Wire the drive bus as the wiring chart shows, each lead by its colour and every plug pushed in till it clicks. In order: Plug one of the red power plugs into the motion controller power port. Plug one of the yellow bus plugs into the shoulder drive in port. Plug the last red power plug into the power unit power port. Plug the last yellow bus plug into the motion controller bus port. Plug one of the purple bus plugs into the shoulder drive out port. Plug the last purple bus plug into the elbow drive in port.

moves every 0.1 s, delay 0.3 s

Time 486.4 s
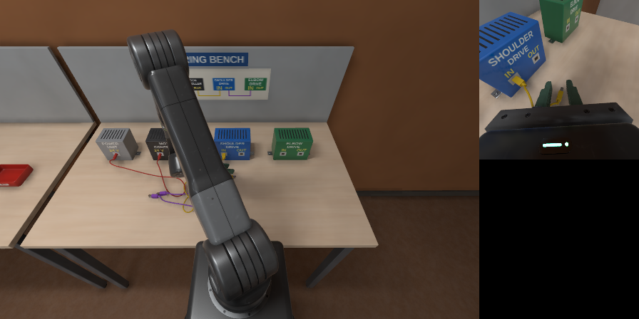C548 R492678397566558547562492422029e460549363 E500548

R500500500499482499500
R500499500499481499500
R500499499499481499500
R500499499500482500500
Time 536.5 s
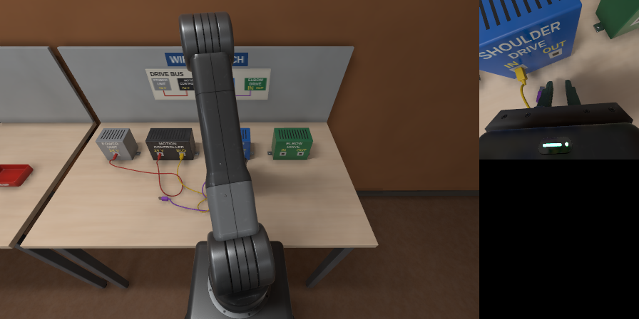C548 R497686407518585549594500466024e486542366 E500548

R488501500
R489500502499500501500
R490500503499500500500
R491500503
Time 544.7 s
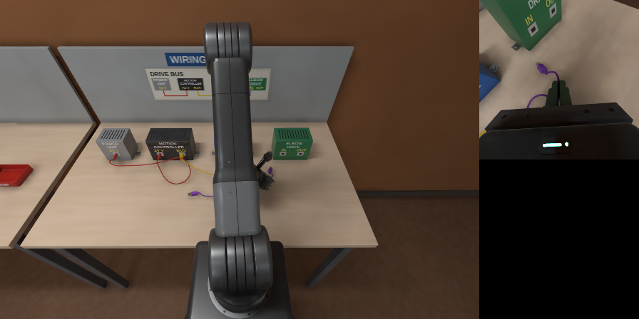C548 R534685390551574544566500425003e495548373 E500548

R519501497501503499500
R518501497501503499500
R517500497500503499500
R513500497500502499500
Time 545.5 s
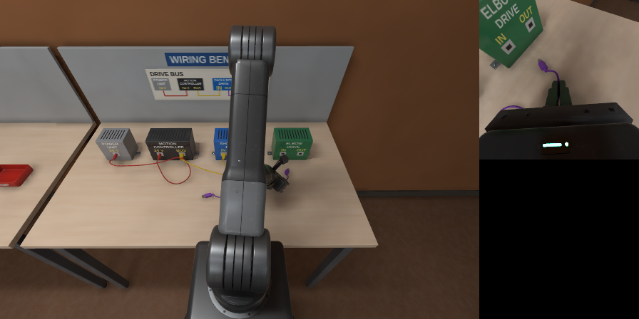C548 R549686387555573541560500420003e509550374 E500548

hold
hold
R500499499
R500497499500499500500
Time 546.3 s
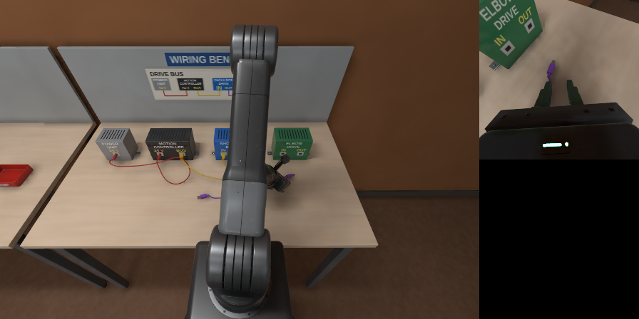C548 R549685387554573542561500421030e509548373 E500548

R500481499500492500500
R499486499500494500500
R500491500500496500500
R500495500
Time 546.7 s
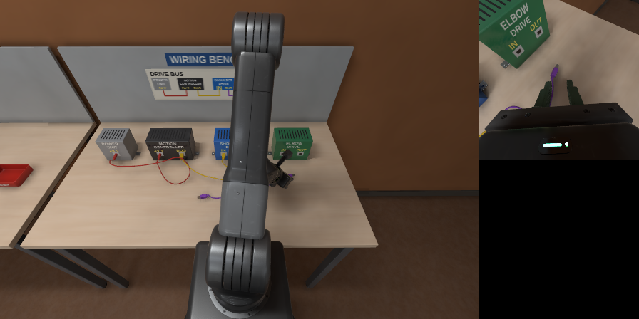C548 R549677388548574547570500428030e511540366 E500548

hold
hold
hold
hold
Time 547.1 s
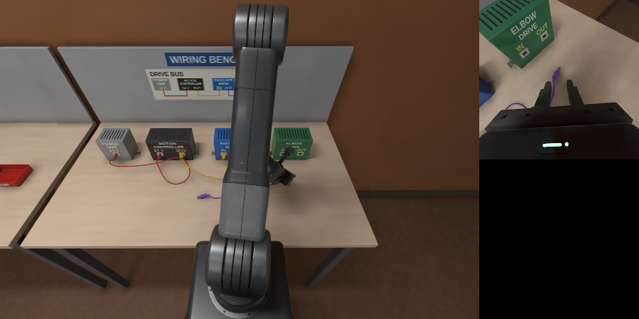C548 R549675388546574549572500431030e511538364 E500548

R498499499500498500503
R497498499500495500500
R494496499500492500500
R492495498500489500495
R489494498501485500500
R487494498501482501500
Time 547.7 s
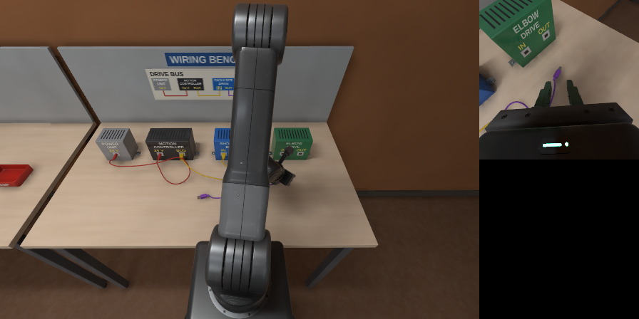C548 R548674388544574551576500435033e511538363 E500548

R485495497501482501500
R483495497501482500500
R481495497501481500500
R481495497501481500500
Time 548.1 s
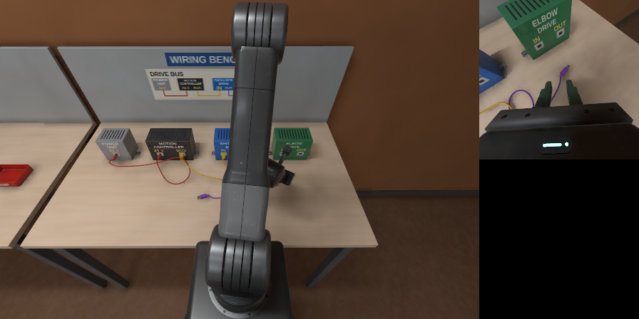C548 R543672387530574560589501454029e511537363 E500548

R481496497501482500500
R480496496501482501500
R479497496501482501500
R478497496501482501500
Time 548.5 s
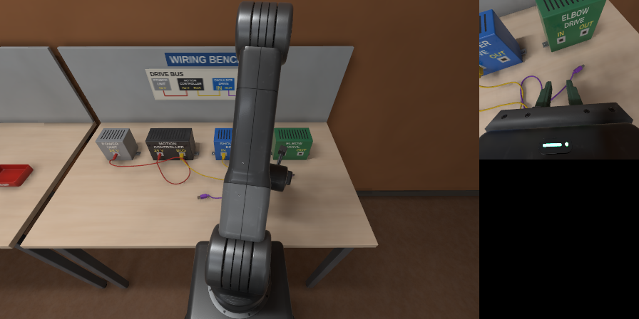C548 R535670386513574566598501480029e514537362 E500548

R477498495500481500500
R477498495501481500500
R477499495501482501500
R476499496501482501500
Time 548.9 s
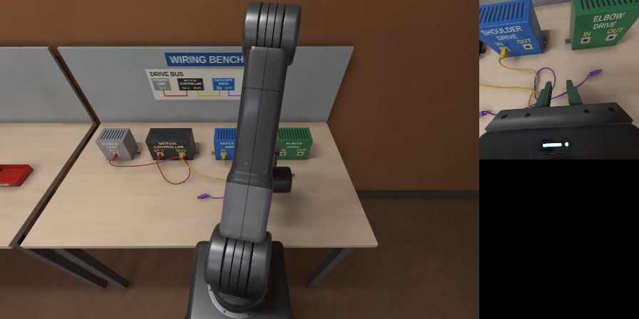C548 R525669385493573568600502507029e517537362 E500548

R476499496501481500500
R476500495500481500500
R476501495500481501500
R476501495501482501500
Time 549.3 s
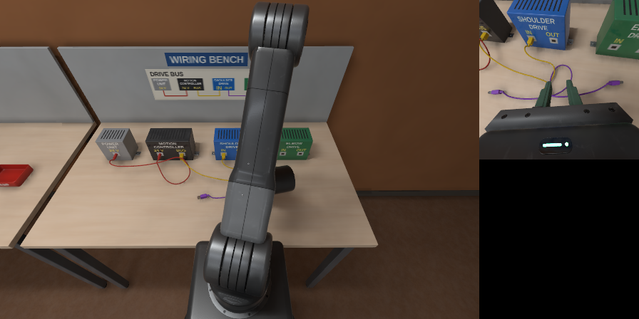C548 R515669383475572564594502535029e520537361 E500548

R476501495501482501500
R475502495500481501500
R476502495500481500500
R477502495501482500500
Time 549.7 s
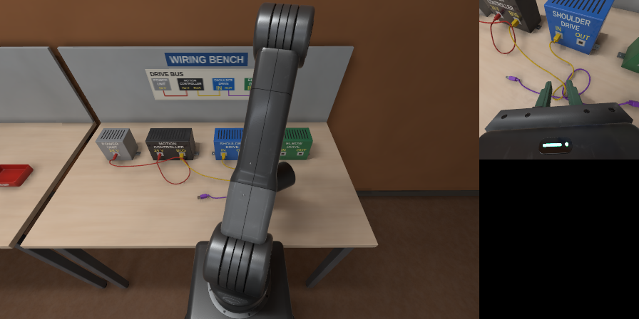C548 R505670381458572555581502559029e522538361 E500548

R477503495501482501500
R478503495500482501500
R478503495500481500500
R478504494501481501500
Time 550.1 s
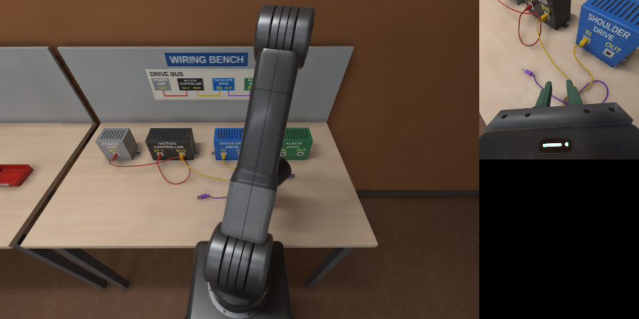C548 R494671379444571542561502579029e522539363 E500548

R479505495501482501500
R480505496501482501500
R481504496501482500500
R482505495500482500500
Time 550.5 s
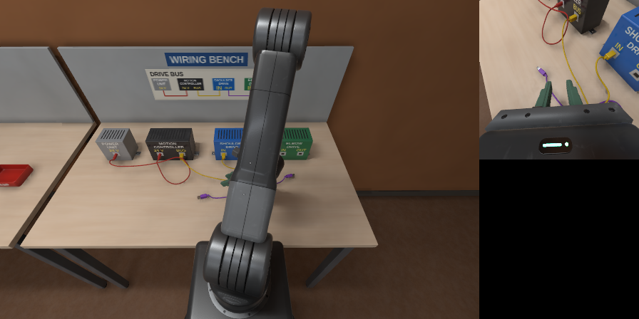C548 R485673377434571525537502593029e521541365 E500548

R483506495500482501500
R484506495501481501500
R486506496501481501500
R487506496500482500500
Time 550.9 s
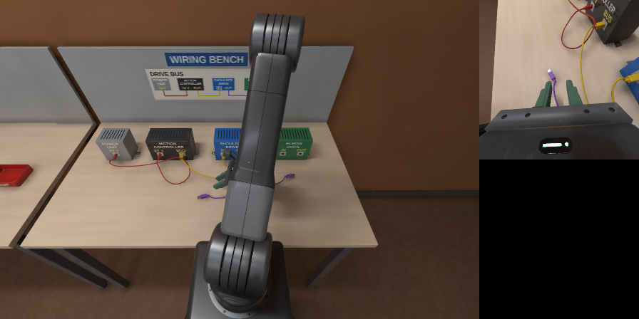C548 R477675376429571506510501599029e519544368 E500548

R489506496500485500500
R491505496501487500500
R495503497500491501500
R497502499500494501500
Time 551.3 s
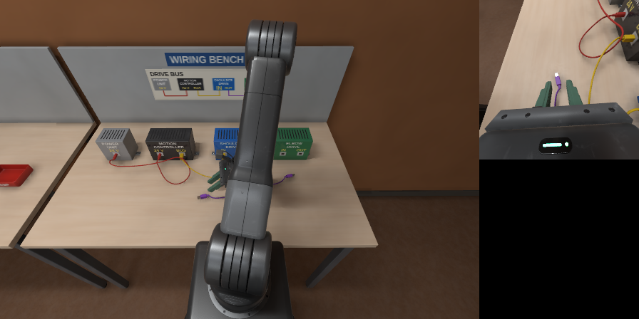C548 R471678374430570487483501598029e516547371 E500548

R498501499
hold
hold
hold
